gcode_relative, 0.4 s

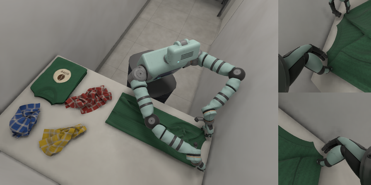R 762 -87 847, 0 0 -100, 88 48 0, 30, tips 13 18 104, 18 61 105, 4 61 105. L 611 86 847, 0 0 -100, -100 -10 0, 30, tips 13 -19 104, 18 -61 105, 4 -61 105. Base. Camera 587 -528 1898, -37 27 -89, 42 90 10

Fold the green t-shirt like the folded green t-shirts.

T1 G91 G1 X-0.4 Y-1.9 Z-12.3
T2 G91 G1 X-0.5 Y0.8 Z-13.1
